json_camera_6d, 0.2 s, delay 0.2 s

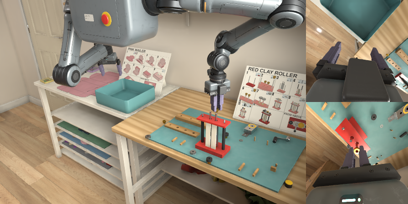R 273 23 1196, 7 90 42, 94 -20 28, 18. L -236 -166 1595, 13 76 64, 98 1 -21, 94. Base. Camera 783, -7 -90 -43
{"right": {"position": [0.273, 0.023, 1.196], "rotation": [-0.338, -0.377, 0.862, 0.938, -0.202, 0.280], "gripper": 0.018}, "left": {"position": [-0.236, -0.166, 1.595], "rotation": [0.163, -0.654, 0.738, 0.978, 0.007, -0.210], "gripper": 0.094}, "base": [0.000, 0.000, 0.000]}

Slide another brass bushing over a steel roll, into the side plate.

{"right": {"position": [0.274, 0.029, 1.199], "rotation": [-0.339, -0.387, 0.857, 0.938, -0.201, 0.281], "gripper": 0.000}, "left": {"position": [-0.236, -0.166, 1.595], "rotation": [0.163, -0.654, 0.738, 0.978, 0.007, -0.210], "gripper": 0.094}, "base": [0.000, 0.000, 0.000]}
